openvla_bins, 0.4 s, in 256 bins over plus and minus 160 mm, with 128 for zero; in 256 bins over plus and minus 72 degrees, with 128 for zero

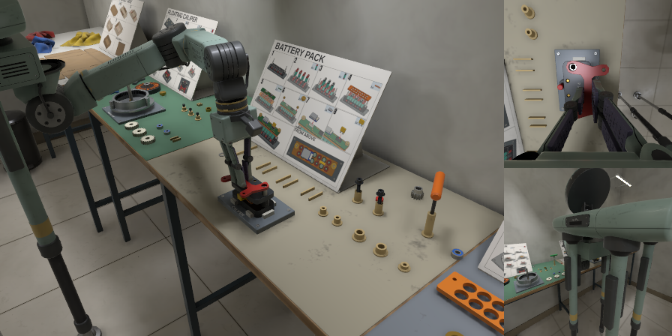R -20 15 890, 13 89 43, -82 34 -47, 12. Base. Camera 572, -5 -85 -52

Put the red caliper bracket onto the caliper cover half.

128 135 132 128 128 128 14 128 128 128
